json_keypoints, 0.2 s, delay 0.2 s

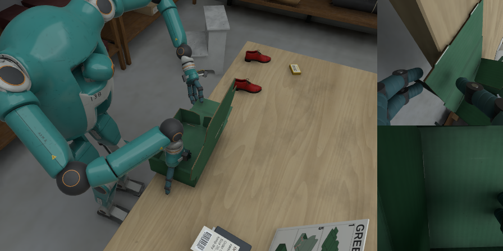R 491 -137 811, 3 1 -100, 6 100 1, 126, tips 0 -82 142, 12 82 142, -12 80 142. L 445 246 805, 51 -61 -61, 46 -40 79, 43, tips 0 30 145, 12 -30 146, -12 -31 146. Base. Camera 721 -621 1674, -23 62 -75, 94 34 -1
{"right": {"points": [487.4, -137.9, 931.3, 486.8, -210.1, 810.7, 495.5, -64.2, 812.0], "thumb": [0.0, -82.1, 141.5], "index": [11.5, 81.6, 142.4], "middle": [-11.5, 80.3, 142.3]}, "left": {"points": [383.3, 319.1, 877.7, 459.6, 233.7, 829.9, 430.3, 258.9, 779.8], "thumb": [0.0, 29.7, 144.6], "index": [11.5, -30.5, 146.1], "middle": [-11.5, -30.9, 146.1]}, "base": [0.0, 0.0, 0.000]}

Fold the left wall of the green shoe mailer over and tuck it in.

{"right": {"points": [486.7, -134.5, 920.3, 484.9, -212.3, 803.3, 493.9, -66.6, 797.5], "thumb": [0.0, -81.7, 141.1], "index": [11.5, 70.9, 147.1], "middle": [-11.5, 74.4, 144.7]}, "left": {"points": [396.3, 314.5, 887.9, 476.7, 228.7, 843.6, 438.8, 255.8, 785.2], "thumb": [0.0, 37.0, 145.8], "index": [11.5, -35.1, 147.1], "middle": [-11.5, -35.5, 147.1]}, "base": [0.1, 0.0, 0.000]}
